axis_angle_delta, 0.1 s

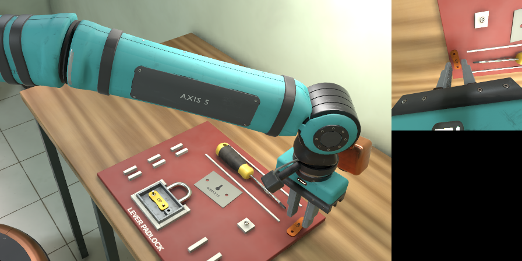R 583 -631 46, 0 0 -100, 7 100 0, 23. Camera 117 -820 641, 55 53 -64, 69 -72 0

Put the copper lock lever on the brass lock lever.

position: -0.1 -0.1 -1.7
